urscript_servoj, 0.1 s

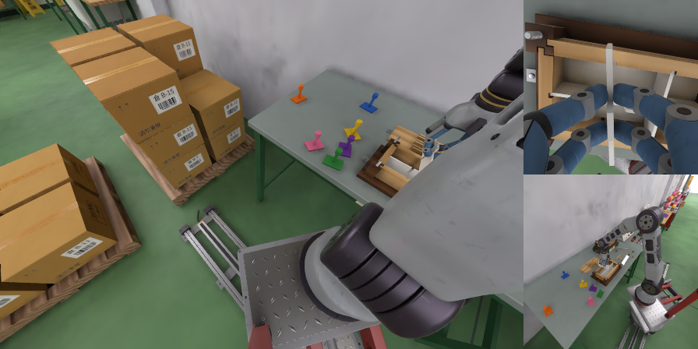R joints 60 17 120 0 43 76, 522 -388 136, 1 0 -100, -71 -70 0, 0, tips 19 -8 146, 18 8 146, -18 8 146, -18 -8 146. Torso joints 381. Base. Camera 292 175 520, 54 -12 -83, -21 -98 0
servoj([1.0400, 0.2987, 2.0903, 0.0074, 0.7448, 1.3208])
rq_move(255)
set_thumb([0.019, -0.008, 0.146])
set_index([0.018, 0.008, 0.146])
set_middle([-0.018, 0.008, 0.146])
set_ring([-0.018, -0.008, 0.146])
set_torso([0.381])
set_base([0.000, 0.000, 0.0000])

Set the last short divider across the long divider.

servoj([1.0416, 0.2801, 2.1478, 0.0157, 0.7114, 1.4524])
rq_move(254)
set_thumb([0.019, 0.001, 0.142])
set_index([0.018, -0.005, 0.139])
set_middle([-0.018, -0.008, 0.138])
set_ring([-0.018, 0.007, 0.138])
